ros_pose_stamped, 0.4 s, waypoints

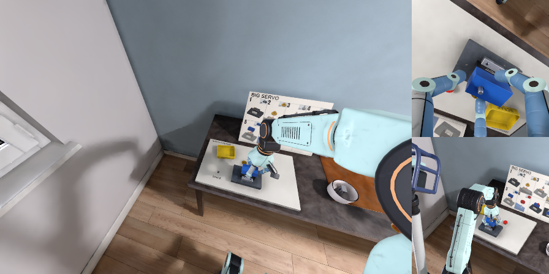R 425 190 107, 0 0 -100, -19 98 0, 52, tips 0 -34 146, 30 16 146, -30 17 146. Base. Camera 51 245 664, 60 30 -74, 45 -89 0
pose: {position: {x: 0.4245, y: 0.1897, z: 0.1075}, orientation: {x: -0.094, y: 0.996, z: 0.002, w: 0.001}}
gripper: {position: 0.0517}
thumb: {thumb_x: 0.0000, thumb_y: -0.0336, thumb_z: 0.1464}
index: {index_x: 0.0295, index_y: 0.0164, index_z: 0.1463}
middle: {middle_x: -0.0296, middle_y: 0.0172, middle_z: 0.1460}
base: {forward: 0.0000, left: 0.0000, turn_left: 0.000}

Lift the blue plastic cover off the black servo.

pose: {position: {x: 0.4245, y: 0.1897, z: 0.1045}, orientation: {x: -0.094, y: 0.996, z: 0.002, w: 0.002}}
gripper: {position: 0.0501}
thumb: {thumb_x: 0.0000, thumb_y: -0.0316, thumb_z: 0.1464}
index: {index_x: 0.0275, index_y: 0.0155, index_z: 0.1463}
middle: {middle_x: -0.0281, middle_y: 0.0162, middle_z: 0.1459}
base: {forward: 0.0000, left: -0.0002, turn_left: 0.000}
